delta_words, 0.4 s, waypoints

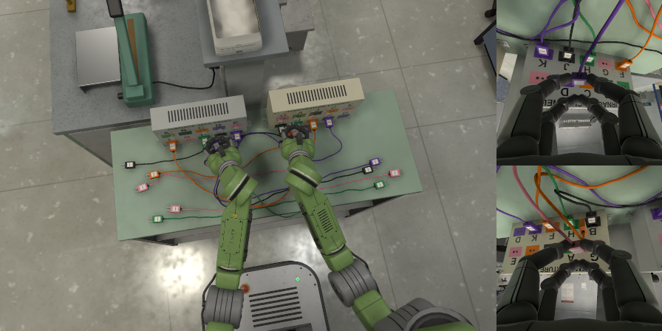R 143 1028 372, 3 68 73, -100 0 3, 10, tips 18 -18 146, 18 9 146, -18 5 148, -18 -5 148. L -95 1029 332, -30 69 66, -91 0 -41, 18, tips 19 17 146, 18 -17 146, -18 -7 146, -18 4 146. Base. Camera 2014, 0 97 25, 100 0 0

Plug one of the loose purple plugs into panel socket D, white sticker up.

R left 23 down 10 away 10 ccw 11 close 10t500510496i500486493m500480489r500519490 L right 13 down 9 away 18 cw 13 close 15t500488496i500517494m500516493r500484492
